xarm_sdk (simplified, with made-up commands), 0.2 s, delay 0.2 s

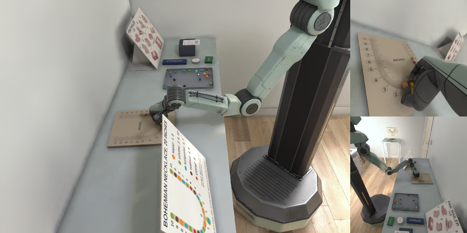R 602 -335 25, 0 0 -100, -2 -100 0, 12, tips 22 34 129, 23 78 131, 8 52 88, -13 48 79. Base. Camera 1071 451 859, -44 -62 -65, -77 63 -8
arm.set_servo_cartesian([602.2, -334.7, 25.3, -180.0, -0.1, -1.1])
arm.set_gripper_position(89)
arm.move_thumb(22.0, 34.0, 128.8)
arm.move_index(23.2, 77.9, 130.7)
arm.move_middle(8.2, 52.4, 88.4)
arm.move_ring(-13.3, 48.3, 78.8)
base.move(0.0, 0.0, 0.0)

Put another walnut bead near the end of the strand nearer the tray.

arm.set_servo_cartesian([549.3, -367.0, 52.1, -180.1, -0.1, 6.3])
arm.set_gripper_position(90)
arm.move_thumb(22.1, 34.0, 129.0)
arm.move_index(23.2, 78.0, 130.3)
arm.move_middle(8.2, 52.5, 89.1)
arm.move_ring(-13.3, 48.4, 79.3)
base.move(0.3, 0.0, 0.0)
